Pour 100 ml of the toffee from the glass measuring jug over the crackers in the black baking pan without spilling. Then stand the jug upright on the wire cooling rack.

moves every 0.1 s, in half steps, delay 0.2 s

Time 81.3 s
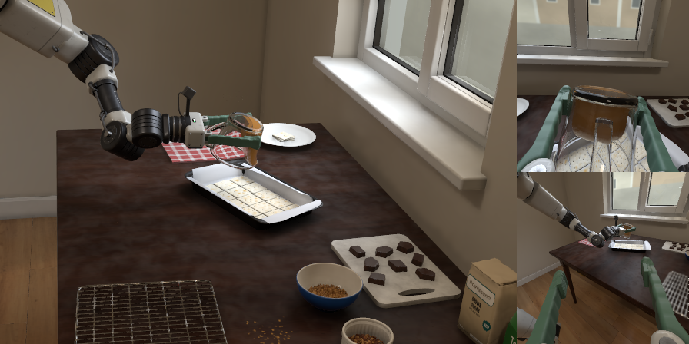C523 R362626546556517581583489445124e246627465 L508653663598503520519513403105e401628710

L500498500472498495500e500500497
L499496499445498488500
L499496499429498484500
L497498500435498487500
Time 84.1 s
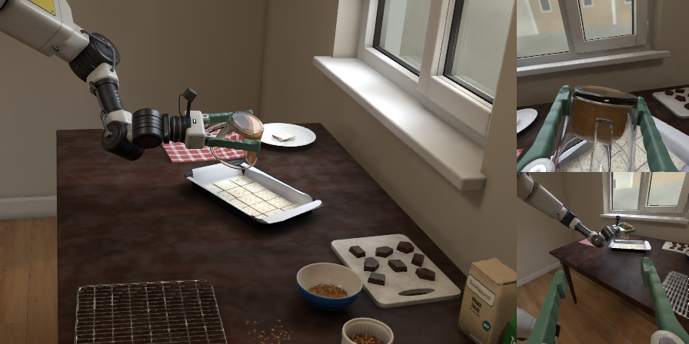C523 R362626546556517581583489445124e246627465 L508653663598503520518525405105e401627709

L497498500435498487500
L499496501453498491500
L500496500493500499500
L499496499533502507500
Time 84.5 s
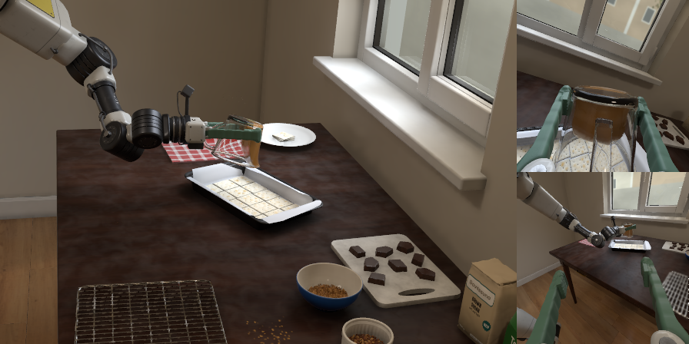C523 R362626546556517581583489445124e246627465 L508653663598503520520477405105e399629709

L500496500560502513500e513484501
L499498501571502516500
L499496501562502513500
L499496499541502509500
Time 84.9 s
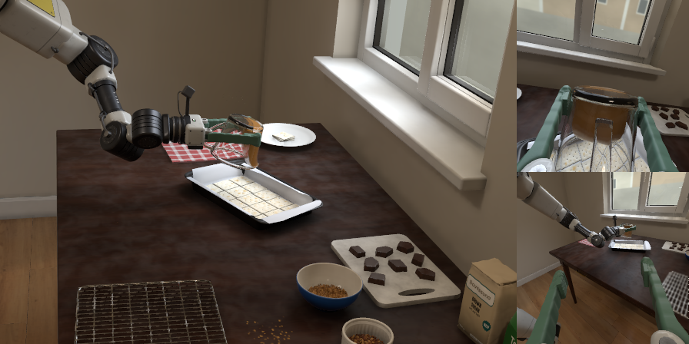C523 R362626546556517581583489445124e246627465 L508653663598503520520506402105e400628709

L499496499507500501500
L499496499472498495500
L499498499443498490500e494506500
L500496500429498484500
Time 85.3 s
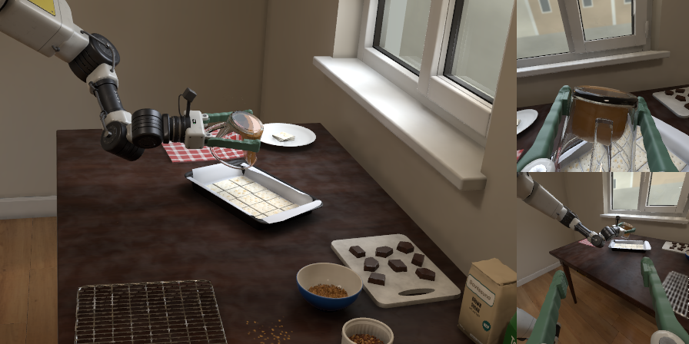C523 R362626546556517581583489445124e246627465 L508653663598503520518525405105e401627709

L500498500435498487500
L499496501453498491500
L497496500493500499500
L499496499533502507500e509488503
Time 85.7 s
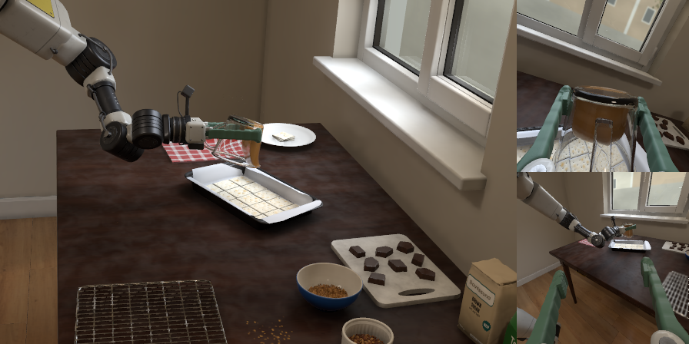C523 R362626546556517581583489445124e246627465 L508653663598503520520477405105e399630709

L500494500560502513500
L500496500571502516500
L499498499562502513500
L499496501541502509500
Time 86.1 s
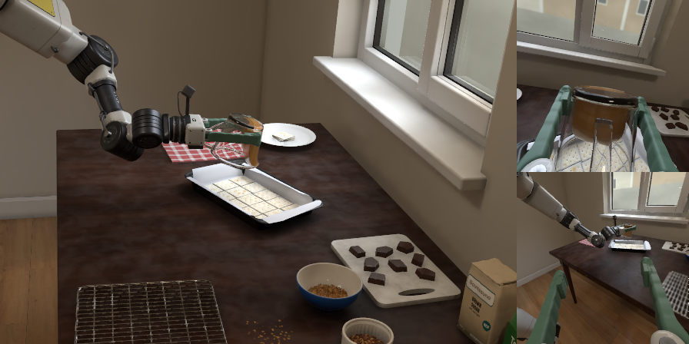C523 R362626546556517581583489445124e246627465 L508653663598503520520506402105e400628709

L499496501506500503500e506494503
L499496499472498495500e501500499
L499498499445498488500
L500498500430498486500
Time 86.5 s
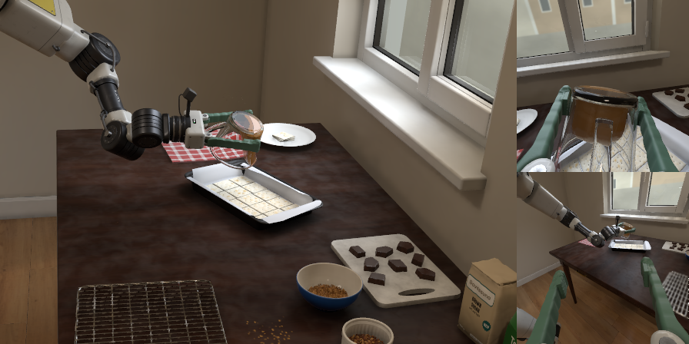C523 R362626546556517581583489445124e246627465 L508653663598503520518525405105e401627710

L499498499435498487500
L497496500453498491500
L499496501493500499500e503496503
L500496500533502507500e510488504
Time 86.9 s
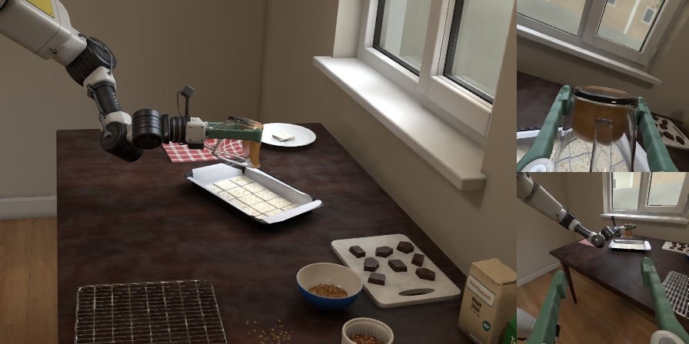C523 R362626546556517581583489445124e246627465 L508653663598503520520481404105e399630709

L500494500560502513500
L497496500571502516500
L500496500562502513500
L500498500541502509500
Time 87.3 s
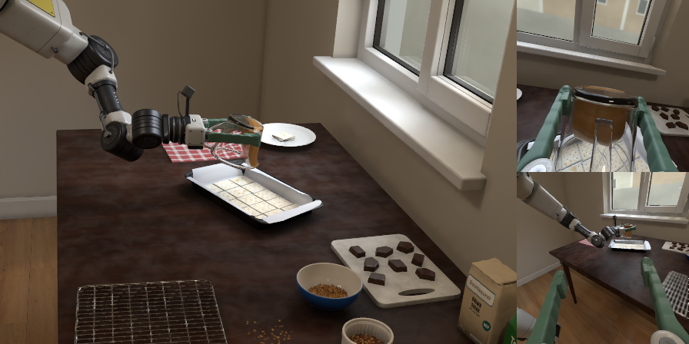C523 R362626546556517581583489445124e246627465 L508653663598503520520506402105e400628709

L499496499504500501500e506494500
L499496499472498495500e501500499
L500496500443498490500
L499498501430498486500
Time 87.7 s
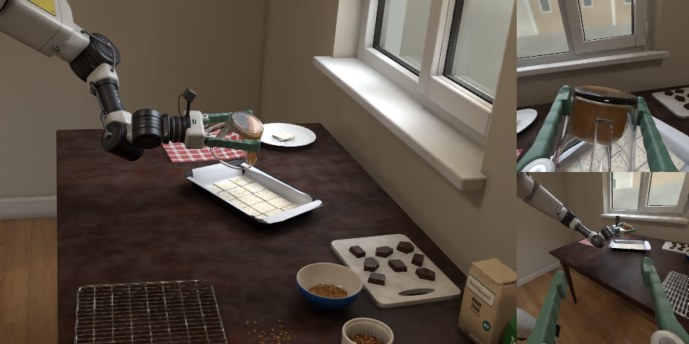C523 R362626546556517581583489445124e246627465 L508653663598503520518525405105e401627709

L497496500435498487500
L499496499449498490500e494506500
L500496500472500495500
L499498499493500499500
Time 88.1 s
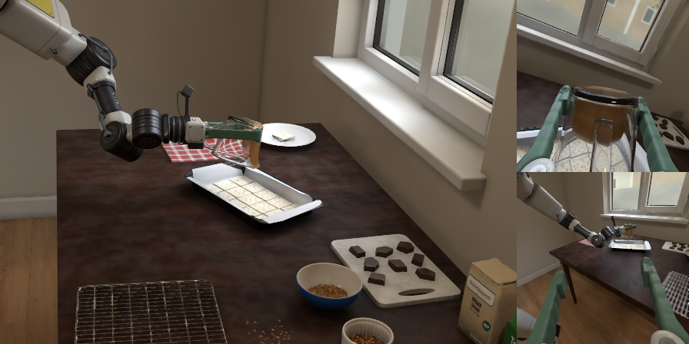C523 R362626546556517581583489445124e246627465 L508653663598503520520481404105e399630709

hold
hold
hold
L499496501
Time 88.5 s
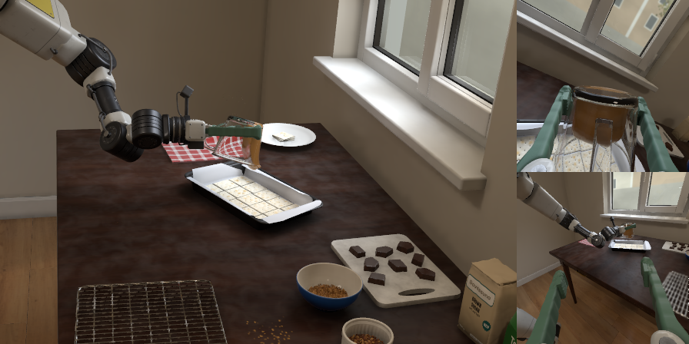C523 R362626546556517581583489445124e246627465 L508653663598503520520469407105e399630709

hold
hold
hold
hold
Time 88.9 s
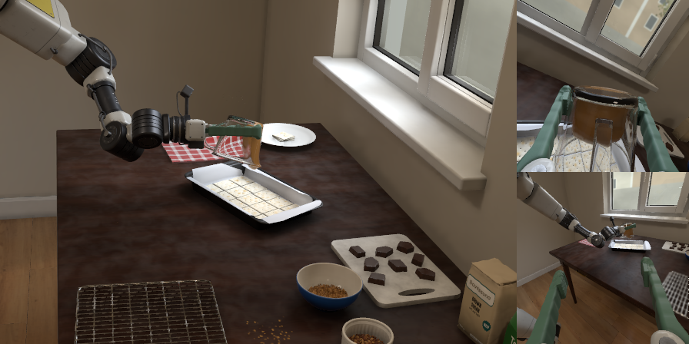C523 R362626546556517581583489445124e246627465 L508653663598503520520470407105e399630709

L499496499
hold
hold
hold
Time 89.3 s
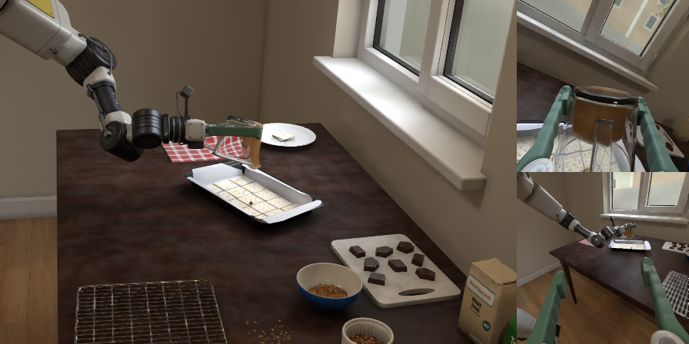C523 R362626546556517581583489445124e246627465 L508653663598503520520470407105e399630709

hold
hold
hold
hold
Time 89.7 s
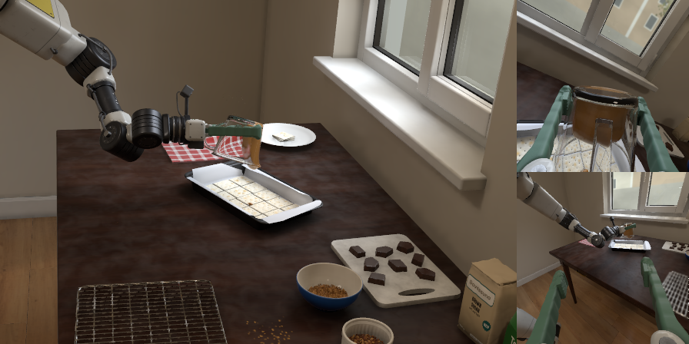C523 R362626546556517581583489445124e246627465 L508653663598503520520470407105e399630709

hold
hold
hold
hold
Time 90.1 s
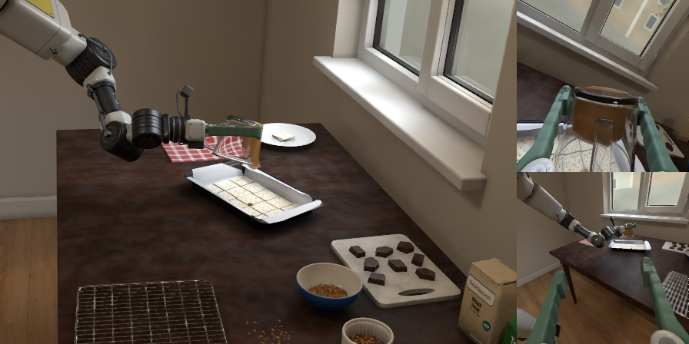C523 R362626546556517581583489445124e246627465 L508653663598503520520470407105e399630709

hold
L500496500518500504500
L500496500541502509500
L499496499561502514500
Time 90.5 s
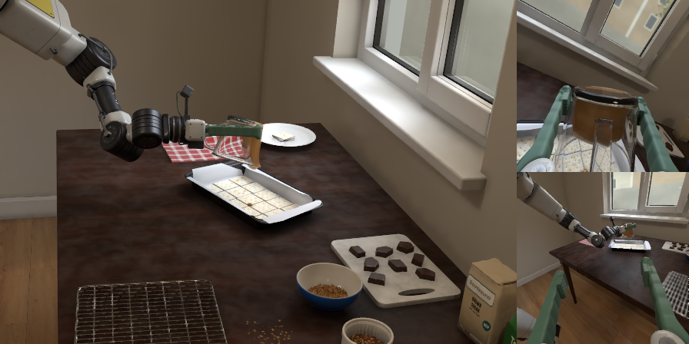C523 R362626546556517581583489445124e246627465 L508653663598503520520471406105e399630709

L497498500571502516500
L499498499562502513500e513484498
L500496500543502508500
L500496500506500503500
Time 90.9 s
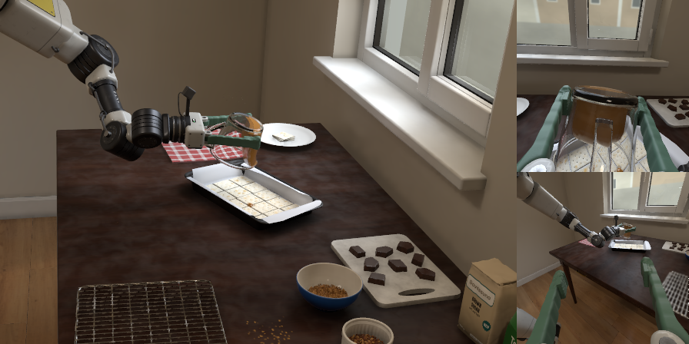C523 R362626546556517581583489445124e246627465 L508653663598503520519513403105e400628709

L500498500472498495500
L499496499445498488500
L499496499430498486500
L497496500435498487500e492508503
